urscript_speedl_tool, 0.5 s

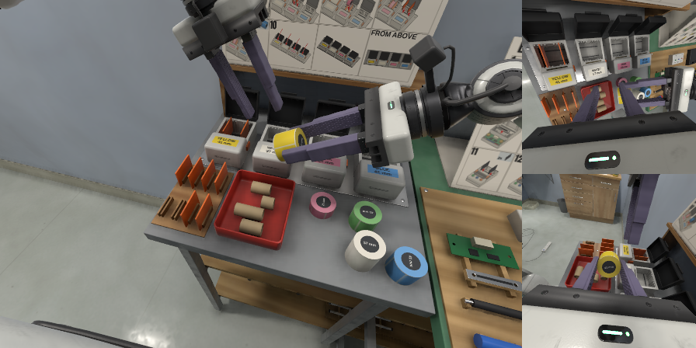R 58 275 311, -83 50 23, 27 0 96, 50. L 2 242 375, 43 89 -11, 86 -45 -24, 47. Base. Head 12 49. Camera 426, 0 75 66, 100 0 0

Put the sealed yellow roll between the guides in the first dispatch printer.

speedl(in_tool([0.000, 0.000, 0.000, 0.00, 0.00, 0.00]), a=5) # right
rq_move(175) # right
speedl(in_tool([-0.083, 0.066, 0.066, -0.08, -0.01, 0.00]), a=5) # left
rq_move(146) # left
set_base([0.000, 0.000, 0.000])
set_head([0.00, 0.00])
